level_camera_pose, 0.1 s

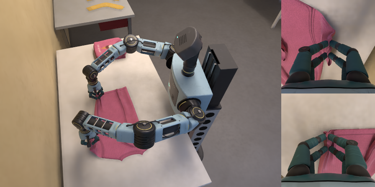R -294 1032 801, 0 100 0, 96 0 29, 1, tips 19 -11 129, 19 6 127, -19 8 128, -19 -9 128. L -276 1006 467, 0 100 0, -96 0 -29, 0, tips 19 10 129, 19 -6 127, -19 -7 128, -19 8 128. Base. Camera 1057, 0 78 62, 100 0 0
R426758450500600500596500529001t500500500i500500500m500500500r500500500 L431751367500600500404500471000t500500500i500500500m500500500r500500500 B500500500

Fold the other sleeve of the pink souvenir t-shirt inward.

R428757451500600500596500529000t500520489i500473483m500471481r500530481 L435747368501600501404501471000t500480489i500526482m500529481r500471480
